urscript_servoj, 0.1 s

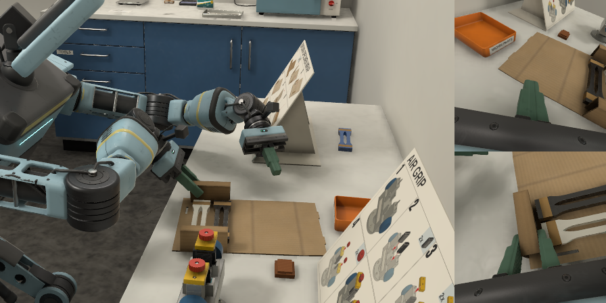R joints 121 10 -86 108 -139 95 89, 555 44 35, 70 7 -71, 9 -100 0, 24. L joints 104 30 -52 68 -79 55 -44, 735 120 66, 40 -79 -46, -90 -45 0, 0. Torso joints 255. Base. Camera 770 -1154 640, -11 92 -39, 99 13 2
servoj([2.1052, 0.1664, -1.5046, 1.8774, -2.4299, 1.6527, 1.5462]) # right
rq_move(199) # right
servoj([1.8100, 0.5239, -0.9019, 1.1812, -1.3828, 0.9683, -0.7720]) # left
rq_move(255) # left
set_torso([0.255])
set_base([0.000, 0.000, 0.0000])

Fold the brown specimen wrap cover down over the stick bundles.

servoj([2.1035, 0.1753, -1.5504, 1.9401, -2.5459, 1.6609, 1.6004]) # right
rq_move(255) # right
servoj([1.7872, 0.4920, -0.9041, 1.1413, -1.3813, 0.9531, -0.8184]) # left
rq_move(254) # left
